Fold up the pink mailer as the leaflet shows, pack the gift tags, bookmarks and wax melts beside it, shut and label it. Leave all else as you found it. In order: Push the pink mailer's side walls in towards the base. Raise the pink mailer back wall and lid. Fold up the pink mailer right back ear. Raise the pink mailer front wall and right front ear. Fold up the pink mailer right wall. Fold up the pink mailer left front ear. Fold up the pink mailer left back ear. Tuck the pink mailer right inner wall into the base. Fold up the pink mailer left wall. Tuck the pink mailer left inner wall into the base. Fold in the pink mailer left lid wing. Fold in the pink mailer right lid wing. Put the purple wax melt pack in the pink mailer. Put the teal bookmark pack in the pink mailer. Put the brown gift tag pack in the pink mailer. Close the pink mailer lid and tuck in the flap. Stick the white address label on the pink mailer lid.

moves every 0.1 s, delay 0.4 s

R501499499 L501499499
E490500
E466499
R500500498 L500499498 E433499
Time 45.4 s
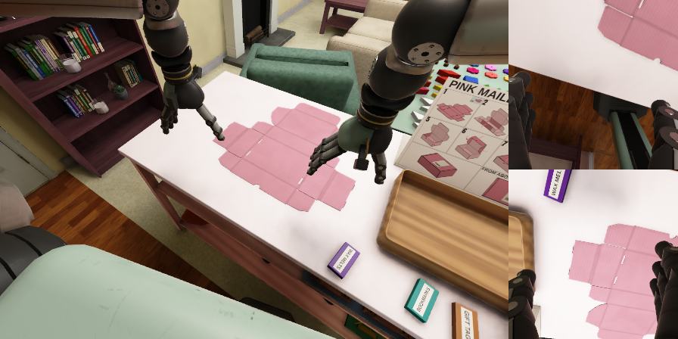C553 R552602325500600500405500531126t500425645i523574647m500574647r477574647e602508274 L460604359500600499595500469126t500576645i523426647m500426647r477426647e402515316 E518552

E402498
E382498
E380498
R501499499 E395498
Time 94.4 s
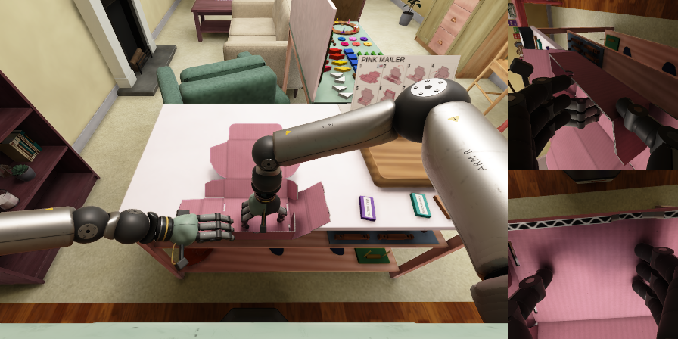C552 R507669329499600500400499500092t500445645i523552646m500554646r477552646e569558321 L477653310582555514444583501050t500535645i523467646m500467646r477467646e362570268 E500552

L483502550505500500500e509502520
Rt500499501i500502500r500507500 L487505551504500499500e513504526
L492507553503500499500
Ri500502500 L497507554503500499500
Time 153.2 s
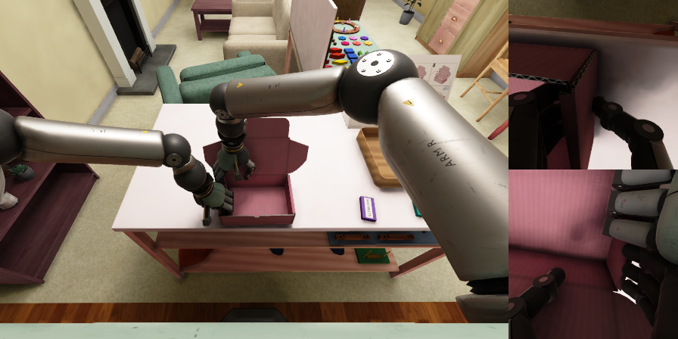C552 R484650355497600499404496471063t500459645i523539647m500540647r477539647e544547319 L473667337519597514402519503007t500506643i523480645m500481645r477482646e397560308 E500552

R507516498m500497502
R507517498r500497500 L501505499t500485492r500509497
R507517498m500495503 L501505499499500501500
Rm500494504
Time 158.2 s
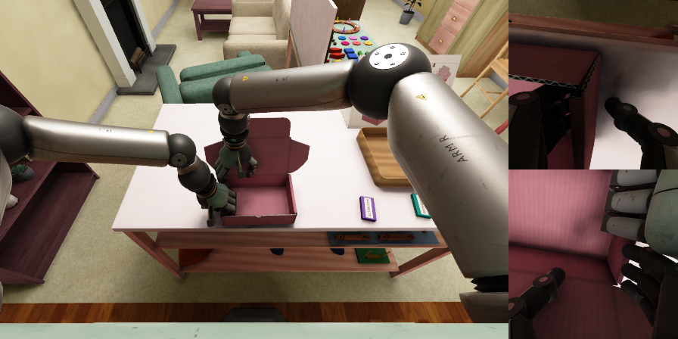C552 R486646355496600499405496470062t500459645i523539647m500539647r477539646e547545319 L475667336519597513402519500024t500522645i523481647m500480647r477481647e399560309 E500552

R501500499 L502499499t500495500i500505500m500505500r500506500
Lt500499500i500505500m500505500r500501500
Lt500496498i500501499m500501499r500502499
Lt500492496i500502498m500502498r500503498
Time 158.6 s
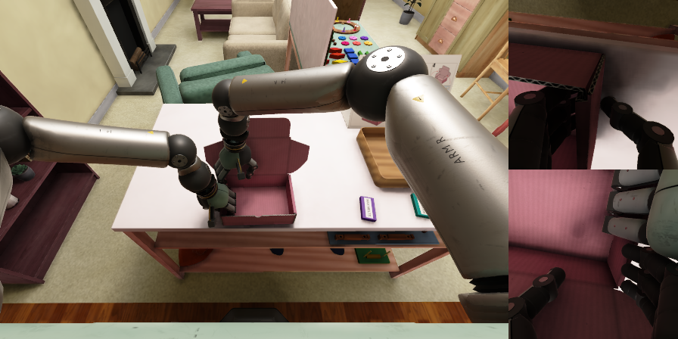C552 R486648354497600499405496469062t500459645i523539647m500539647r477539646e547546319 L475667336519597514402519499012t500517645i523487647m500487647r477487647e399561309 E500552

Lt500488495i500504498m500504498r500506498
R501500499 Lt500488495i500505498m500505498r500506497
R501502499
R500505499
R500508499 Lr500506498
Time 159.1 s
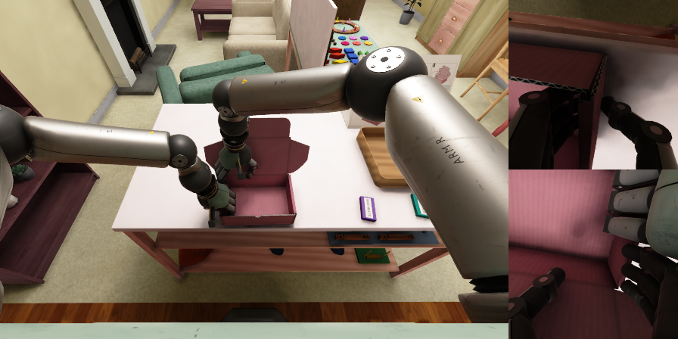C552 R485648354496600499405496469062t500459645i523539647m500539647r477539646e546546319 L476667336519597514402519499010t500516645i523489647m500489647r477489647e399561309 E500552

R502509499
R503508499 L501500499
R505508498500501500500 L501500499500500501500
R506511498r500498501e498503500 L501500499500500502500
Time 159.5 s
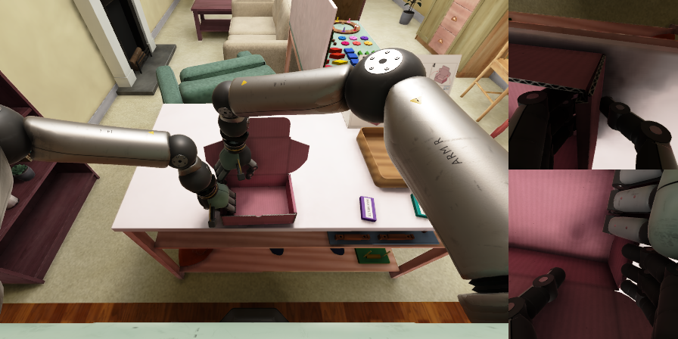C552 R485649355496600499405496469062t500459645i523539647m500539647r477539646e546547319 L476667336519597514402519499008t500515645i523489646m500489646r477489646e399561309 E500552

R506513498r500497502e496505500 L501501499500500502500
R507515498 L501501499500500502500
R508517498r500495503 L501502499500500503500
R508520498r500494504 L501502500500500503500
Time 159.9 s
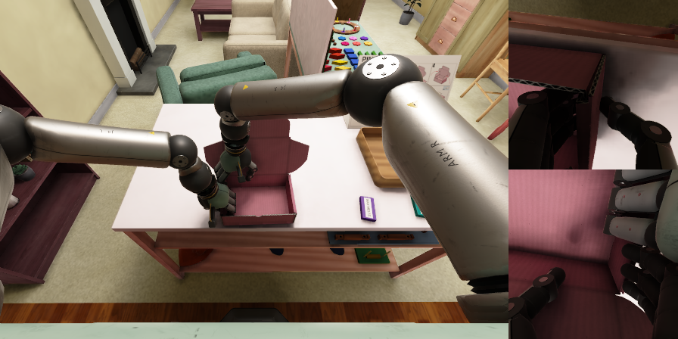C552 R485652355495600499405495470061t500459645i523539647m500538646r477541645e547549320 L476667336518597514402518499008t500515645i523489646m500489646r477489647e400561310 E500552

R508521498r500492504 L501503500499500502500
R508522497r500490505 L500503499499500502500
Rr500488505 L500503499
Rr500487505
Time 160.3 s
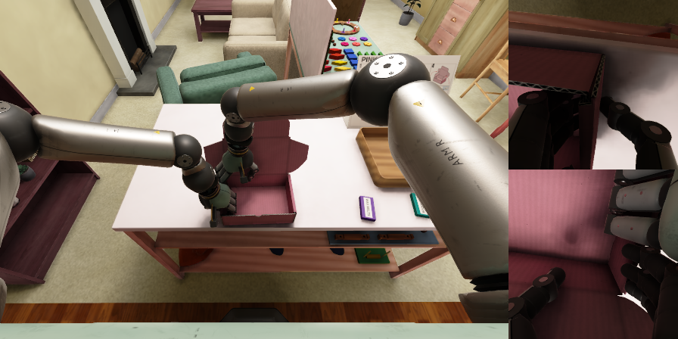C552 R486652356492600500405492470062t500459645i523539647m500539646r477544644e549549321 L476668337515598515401515499008t500515645i523489646m500489646r477489647e402561312 E500552

Rr500485505
Rr500483505
Rr500482505
Rr500481504
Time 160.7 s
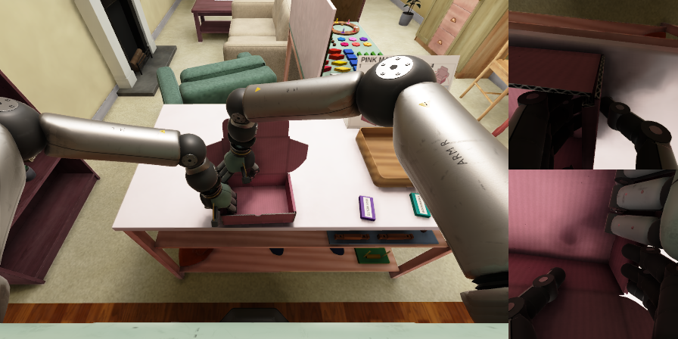C552 R486653357489599501405489469062t500459645i523539647m500539646r477546644e552550322 L475668337512598515401512499008t500515645i523489646m500489646r477490646e404561313 E500552

R507522497r500480504
R507522497r500479503
R506519497r500479503
R504515497r500478502
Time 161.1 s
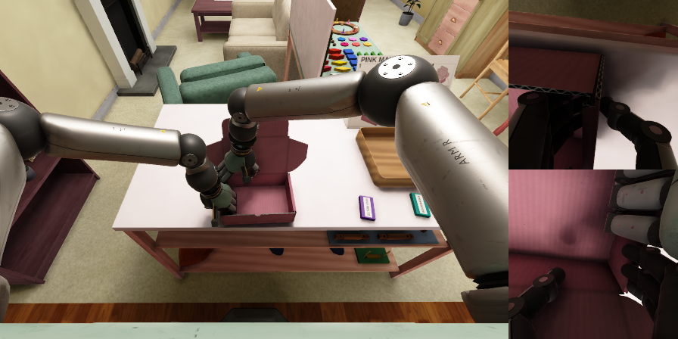C552 R486653357488599501406489469062t500459645i523539647m500539646r477545646e552550322 L475668337512598515401512499008t500515645i523489646m500489646r477490646e404561314 E500552

R501508497r500478501
R500502497r500479500
R501497498r500481499
R504494498
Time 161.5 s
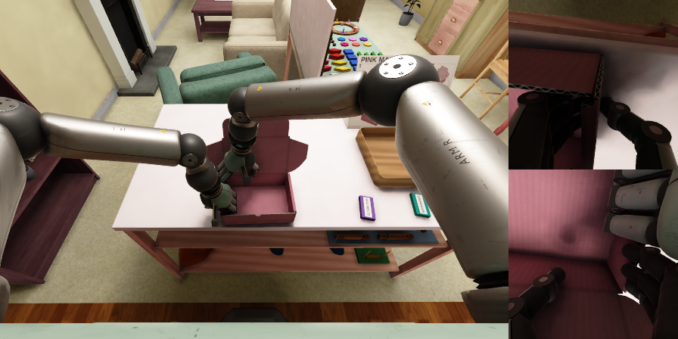C552 R486652357487599500406488469062t500459645i523539647m500539646r477544647e552549322 L475668338512598515401512499008t500514645i523489646m500489646r477490646e404561314 E500552

R505495498r500487498
R504498498r500505499 Lt500492497i500506498m500505498
R503502499r500514499
R502504499r500515499
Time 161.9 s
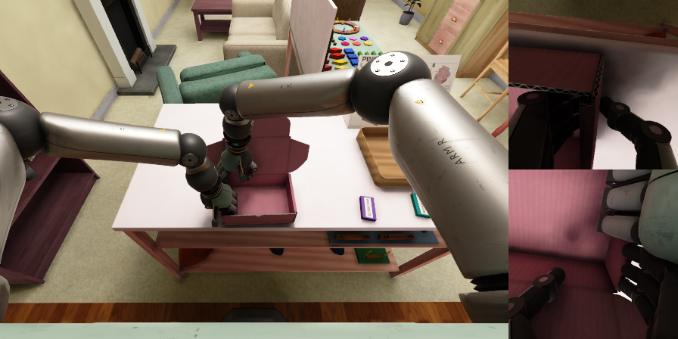C552 R485651355492600499405492469062t500459645i523539647m500539646r477536649e548548320 L476668337512598514401513499008t500514644i523488646m500489646r477489647e404560312 E500552

Rr500510499
hold
R501500499r500503500
hold
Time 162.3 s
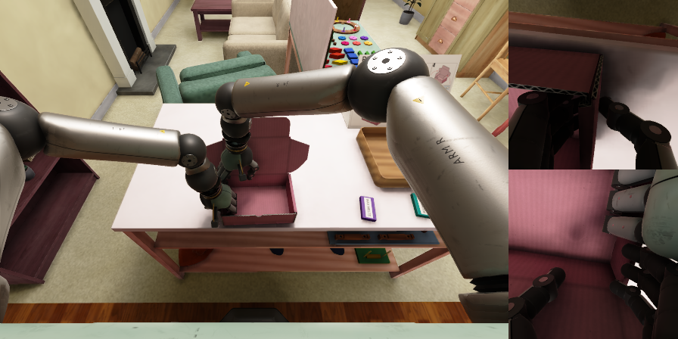C552 R486650355496600499405496470062t500459645i523539647m500539646r477528647e547547320 L476668336512598514401512499006t500513644i523489646m500489646r477490646e404560312 E500552

Rr500501500
hold
R500499499
R500498499
R500497499r500502500
R499498499r500501500
R499501499
R500505498
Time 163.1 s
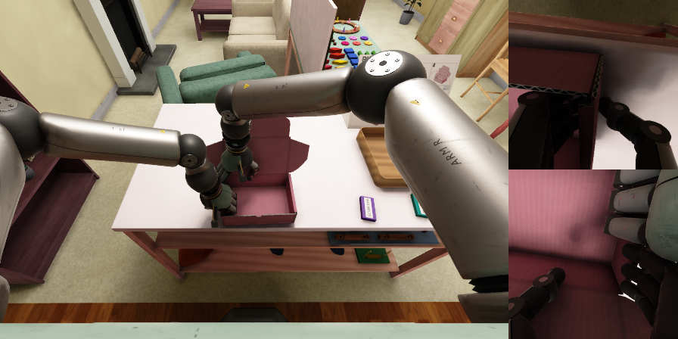C552 R486651355496600499405496470062t500459645i523539647m500539646r477538647e547548320 L476668336512598514401512499006t500513644i523489646m500489646r477490646e404560312 E500552

R501507499
R503508499
R504511499
R505514498
